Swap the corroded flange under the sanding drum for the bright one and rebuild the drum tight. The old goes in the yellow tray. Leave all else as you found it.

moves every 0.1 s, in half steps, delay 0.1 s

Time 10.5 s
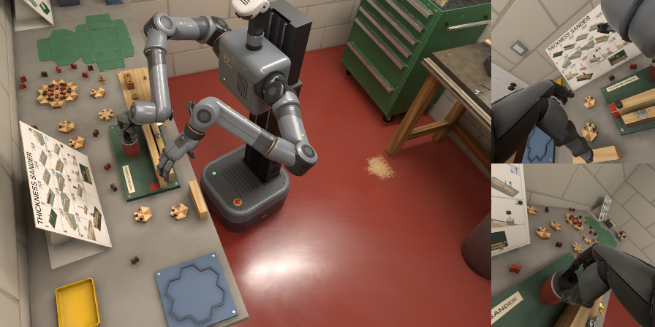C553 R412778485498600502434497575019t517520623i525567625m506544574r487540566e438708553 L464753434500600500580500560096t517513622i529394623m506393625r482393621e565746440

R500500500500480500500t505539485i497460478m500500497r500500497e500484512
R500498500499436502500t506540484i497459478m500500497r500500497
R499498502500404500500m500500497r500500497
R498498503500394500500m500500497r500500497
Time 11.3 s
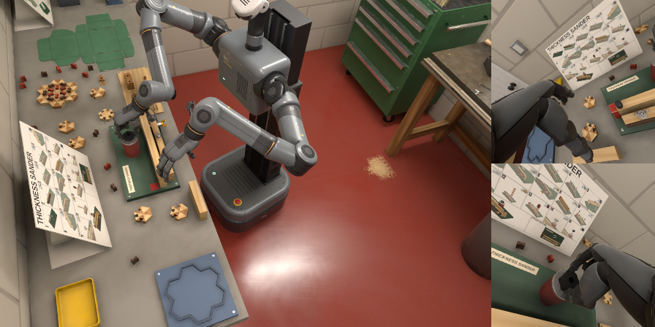C553 R411778485497600499405497469017t515522623i525567625m506544566r487540559e427700580 L464753434500600500580500560096t517513622i529394623m506393625r482393621e565746440

R502498504t505524494i497470488m500500497
Rt504521494i498472489m500501498r500501499
Rt504520495i498473490r500501499
R502498501500500500500i498474490r500501499
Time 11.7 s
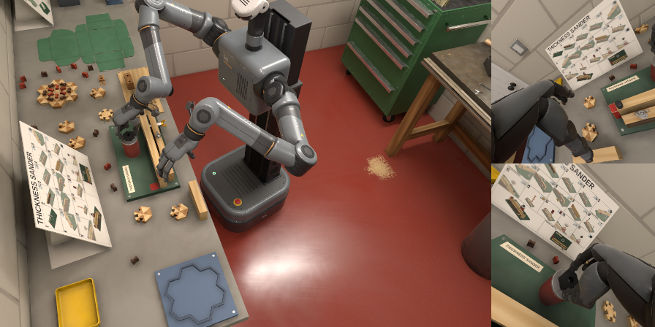C553 R411778485497600499407497463018t516522623i525567626m506545563r487542557e427701582 L464753434500600500580500560096t517513622i529394623m506393625r482393621e565746440

Rr500501499
hold
hold
R502498501
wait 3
R502498504500498500500t503516497i498480494
Rt501505499i499493498
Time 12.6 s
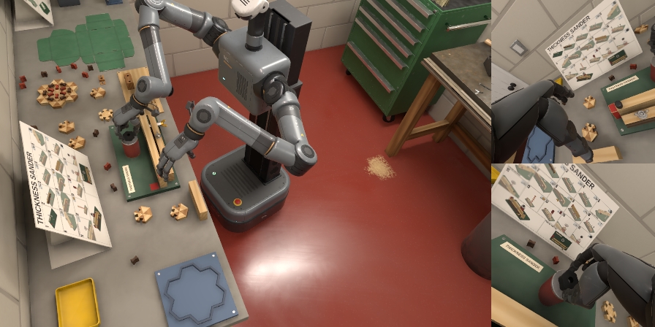C553 R411778485497600499407497463018t516521623i525567625m506545563r486543556e427701582 L464753434500600500580500560096t517513622i529394623m506393625r482393621e565746440

R502498504501498498500t500499500i500501500
R502500504501506498500t500499500
R503500502498546499500t500498500i500500499
R503500502498590499500t500497500i500500499e530498420
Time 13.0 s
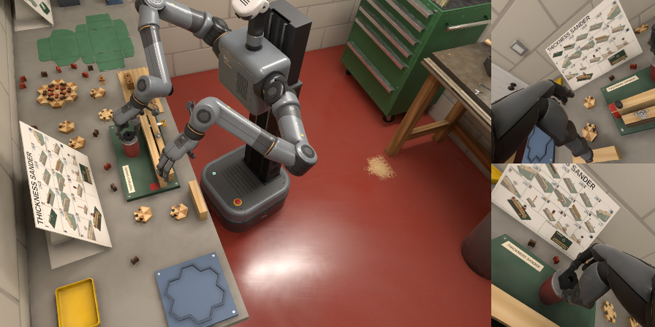C553 R411778485498600499405498467021t517520623i526571626m506545563r486543556e427701579 L464753435500600500580500560096t517513622i529394623m506393625r482393621e565746440

R505500499500608500500t500494500i501505499m500500502r500499502
R505500499502608501500t500489500i501511499m500499505r500499505
R504500500502610501500t501484500i502517499m500498507r500497506e540530407
R504500500501602498500t501483500i502517500m500499507r500498506
